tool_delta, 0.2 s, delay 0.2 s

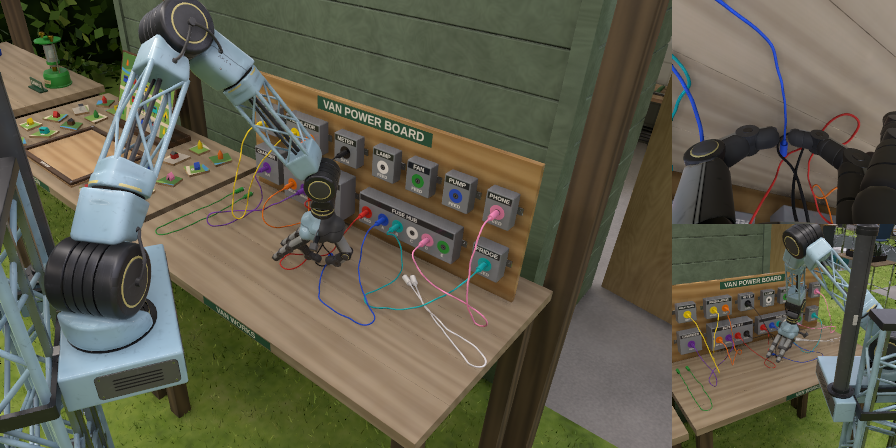R -27 937 1258, 0 99 15, -96 -4 28, 10, tips 0 -18 157, 30 124 157, 0 15 159, -30 122 160. Base. Camera 985, 0 54 84, 100 -1 0

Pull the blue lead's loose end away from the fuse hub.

R493504529499500500503t500499501i500501499m500502501r500503497
